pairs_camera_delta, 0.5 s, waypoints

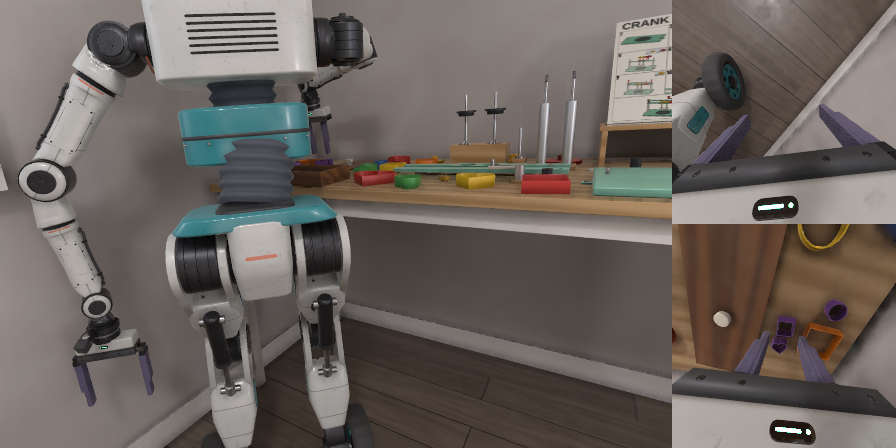R -60 -296 1500, 18 88 44, -87 -7 49, 53. L -550 436 954, 7 96 26, -98 12 -17, 128. Base. Camera 988, -7 -96 -26

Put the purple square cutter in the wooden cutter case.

R: position x=+2 y=+37 z=+10 rotation rx=+0.0 ry=+0.5 rz=+0.1 | L: position x=+0 y=+0 z=+0 | base forward=+0 left=+0 turn_left=+0.0
